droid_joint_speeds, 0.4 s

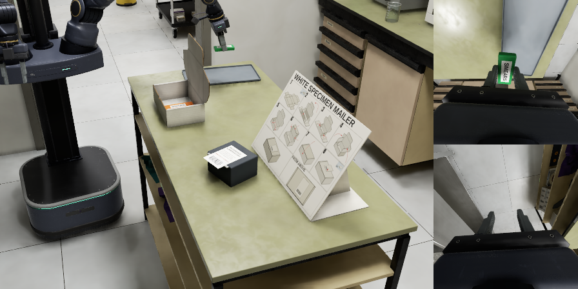R joints -30 30 -20 98 -22 45 37, 516 -148 1022, 25 -5 -97, 21 98 0, 50. L joints 23 43 -46 57 15 59 20, 443 679 988, 6 23 -97, -97 23 -1, 33. Torso joints 548. Base. Camera 2230 -149 1740, -77 34 -53, 41 91 0

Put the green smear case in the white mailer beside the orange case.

[0.00, 0.00, 0.00, 0.00, 0.00, 0.00, 0.00, 0.55, -0.84, -0.39, -0.30, 0.46, -0.37, 0.14, 0.54, 0.72, 0.000, 0.000, 0.000, 0.000]
